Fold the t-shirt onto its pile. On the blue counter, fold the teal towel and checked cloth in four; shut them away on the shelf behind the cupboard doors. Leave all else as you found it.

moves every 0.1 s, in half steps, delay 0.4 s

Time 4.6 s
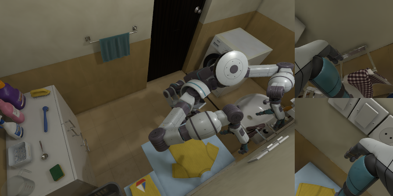C555 R652724336499600500565500424119t521486652i530630654m506630655e538729337 L746741384500600499435501576119t522514652i530370654m506370654e806708488

hold
R501500502
R500500506503498501500
R502498516504494500500
R504496526507490502500
R504494539510486503500
R504494550514480503500
R502492561517476504500
R497488572519474506500
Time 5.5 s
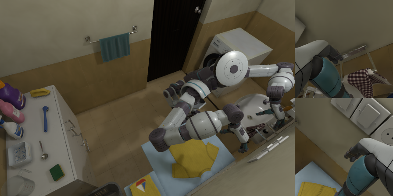C555 R652724338499600502567502426119t521486652i530630654m506630655e538729336 L746741384500600499435501576119t522514652i530370654m506370654e806708488

R494484581522470507500
R488480588524464508500
R482476594525460510500
R474472600525458510500
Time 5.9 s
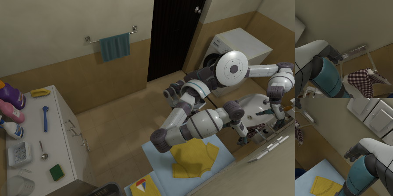C555 R652723350495599511577511437119t521486652i530630654m506630655e540728335 L746741384500600499435501576119t522514652i530370654m506370654e806708488

R466468603527456509500e533496479
R457464600528454511500
R447460597528452511500
R439456592528450511500
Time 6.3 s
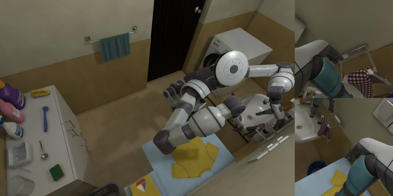C555 R649719369485596523589524461119t521486652i530630654m506630655e545727332 L747741384500600499435501576119t522514652i530370654m506370654e806708488

R430454586526450512500
R425454578526450513500
R422454570525450514500
R419454558524452512500
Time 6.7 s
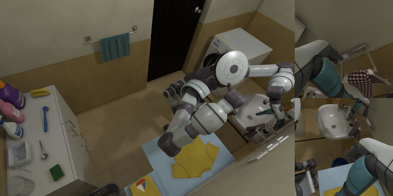C555 R638711389469590531594534496119t521486652i530630654m506630655e552725328 L747741384500600499435501576119t522514652i530370654m506370654e806708488

R420454548521454511500
R422456536519456512500
R425460528518460513500
R433464521517464511500
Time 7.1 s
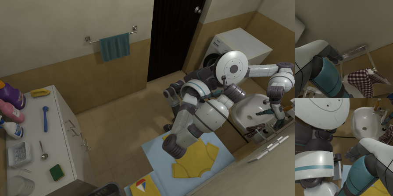C555 R621702405451582530586539534119t521486652i530630654m506630655e559723325 L746741384500600499435501576119t522514652i530370654m506370654e806708488

R439468514514468510500
R448472509512472510500
R457478506510476509500
R469482503507482506500
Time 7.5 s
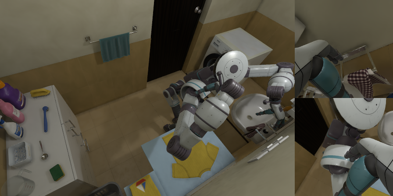C555 R605693411438575523569538562119t521486652i530630654m506630655e565722322 L747741384500600499435501576119t522514652i530370654m506370654e806708488

R479488501504488505500
R489494500503494503500
hold
hold
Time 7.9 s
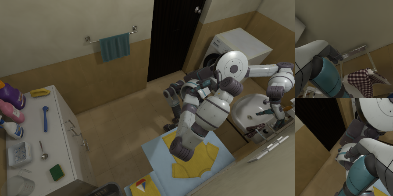C555 R594687412430570515553536576119t521486652i530630654m506630655e569722321 L746741384500600499435501576119t522514652i530370654m506370654e806708488

hold
hold
B496499498
B487497495
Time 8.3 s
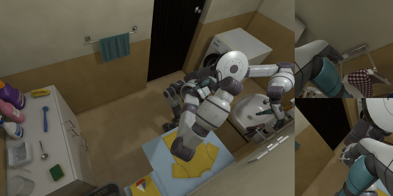C555 R592686412429569514550536579119t521486652i530630654m506630654e570722320 L746741384500600499435501576119t522514652i530370654m506370654e806708488

B474494491
B462492487
B452490483
B445488479
B438486477
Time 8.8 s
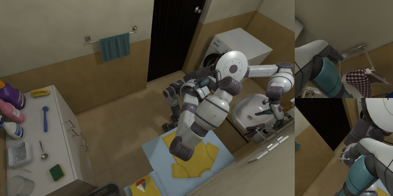C555 R590686414429568515550536579119t521486652i530630654m506630655e568722322 L744742384500600500436500577119t522514652i530370654m506370654e805708488

B434486476
B432486476
B433486475
B435486476
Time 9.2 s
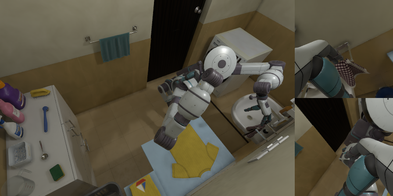C555 R569686430430569518555536576119t521486652i530630654m506630655e545722336 L722741392500600499440501580119t522514652i530370654m506370654e790708492

B439487477
B446488480
B454490483
B464492487
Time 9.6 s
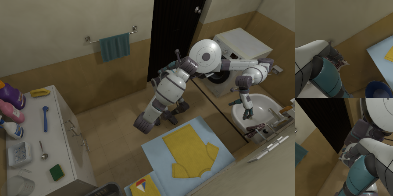C555 R543686453431569523560536572119t521486652i530630654m506630655e513722361 L692741404500600499446501584119t522514652i530370654m506370654e768708498

B475494491
B487497495
hold
hold
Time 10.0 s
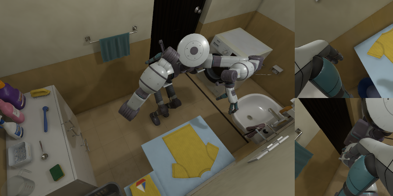C555 R524686471433569527564536568119t521486652i530630654m506630655e487722383 L670741415500600499450501587119t522514652i530370654m506370654e750708505

hold
hold
hold
hold
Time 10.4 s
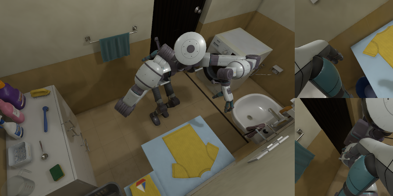C555 R520686476433569528565536568119t521486652i530630654m506630655e480722390 L665741417500600499452501588119t522514652i530370654m506370654e745708507

R500500500
hold
hold
hold
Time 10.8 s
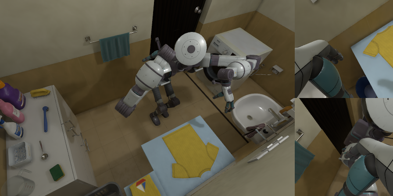C555 R520686475433569528565536568119t521486652i530630654m506630655e480722389 L666741417500600499452501588119t522514652i530370654m506370654e745708507

hold
hold
R504498499502502499500
R507498497502506499500
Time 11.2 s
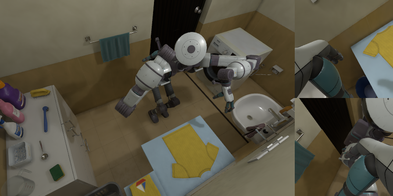C555 R520686475433569528564536568119t521486652i530630654m506630655e480722389 L666741417500600499452501588119t522514652i530370654m506370654e745708507

R509496496504508500500
R511496496506510500500
R515494494506512500500
R518492491508516499500
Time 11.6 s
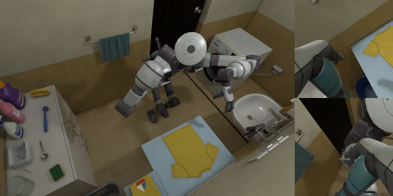C555 R521686475433569529565535567119t521486652i530630654m506630655e480722389 L666741417500600499452501588119t522514652i530370654m506370654e745708507

R522490490511520500500
R525490486511522500500
R528490483511524500500
R531488480513526499500
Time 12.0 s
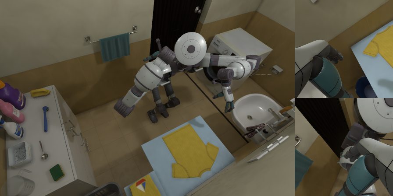C555 R523685475436567537570533563119t521486652i530630654m506630654e478723390 L666741417500600499452501588119t522514652i530370654m506370654e745708507

R534488476515528501500
R536488471515532501500
R540486464517534500500
R541486457518536502500
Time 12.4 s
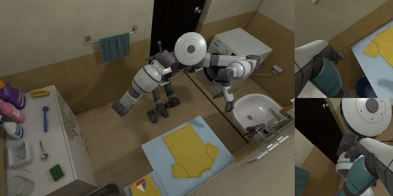C555 R529683472443564552580528554119t521486652i530630654m506630654e473726393 L666741417500600499452501588119t522514652i530370654m506370654e745708507

R543488450518538502500
R545490442519542504500
R545492434520544503500
R544496424520546503500
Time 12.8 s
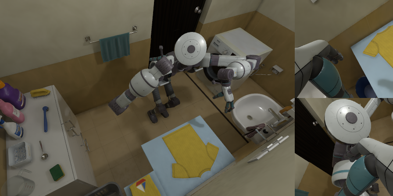C555 R538679467457556571590523537119t521486652i530630654m506630654e466730398 L666741417500600499452501588119t522514652i530370654m506370654e745708507

R542500413521550505500
R539504404522552507500
R535508395522552507500
R529514384522554507500
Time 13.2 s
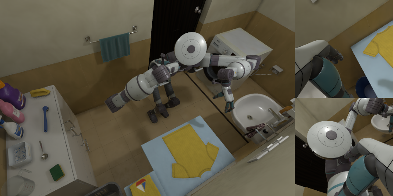C555 R548677456479544587597522513119t521486652i530630654m506630654e458733405 L666741417500600499452501588119t522514652i530370654m506370654e745708507

R521522374523558509500
R510528368523560509500
R497536362521560509500
R486544356519562512500
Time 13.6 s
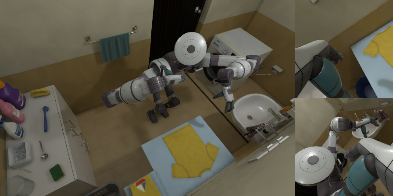C555 R558677436510529595595527482119t521486652i530630654m506630654e449735415 L666741417500600499452501588119t522514652i530370654m506370654e745708507

R474550352519564512500
R461554352518566513500
R454558357516566509500
R457556371513566506500
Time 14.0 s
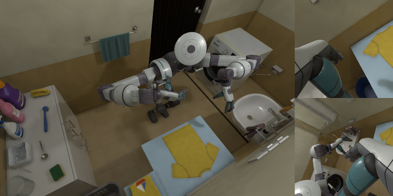C555 R561682408547515587578538451119t521486652i530630654m506630654e440733428 L666741417500600499452501588119t522514652i530370654m506370654e745708507

R467550391508562499500
R476540415504556494500
R480532431503552490500e485454568
R477528440500550489500
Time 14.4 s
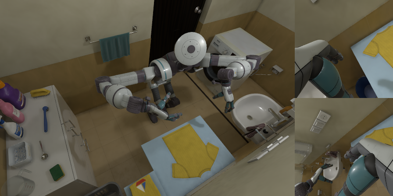C555 R556693377580510560547551428119t521486652i530630654m506630654e433727442 L666741417500600499452501588119t522514652i530370654m506370654e745708507

R471528445498548488500
R464524450495546487500
R455522455495544487500
R452514463494544483500
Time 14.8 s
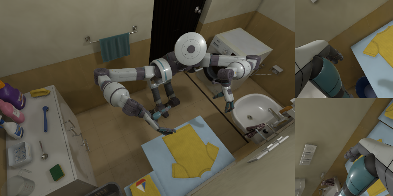C555 R552701357596504526520553418119t521486652i530630654m506630654e429719455 L666741417500600499452501588119t522514652i530370654m506370654e745708507

R453500471495542476500
R459478477500538460500
R468448478508534437500
R476424477517526410500
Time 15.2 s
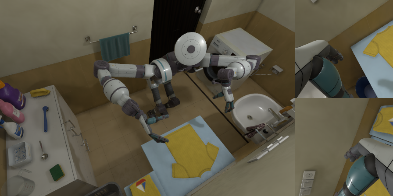C555 R545705345600495495498550413119t521486652i530630654m506630654e428711466 L666741417500600499452501588119t522514652i530370654m506370654e745708507

R479414478525518392500e491548471
R478420481529510384500e494556457
R474432482531504385500e499556451
R470450483532500387500e502558448
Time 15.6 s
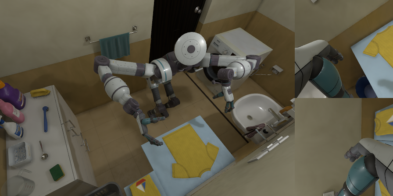C555 R536697339588463470494554416119t521486652i530630654m506630654e427707473 L666741417500600499452501588119t522514652i530370654m506370654e745708507

R463470482532498392500e503552452
R458488480529498397500e505544456
R455502477530498403500
R452514475527498408500
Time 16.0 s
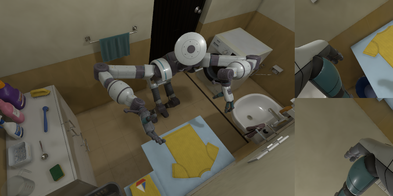C555 R529679334537421451537561430119t521486652i530630654m506630654e426717466 L666741417500600499452501588119t522514652i530370654m506370654e745708507

R452522475524498412500
R455530477522500412500
R458534480521502415500e508522471
R466538483518502418500e508526471
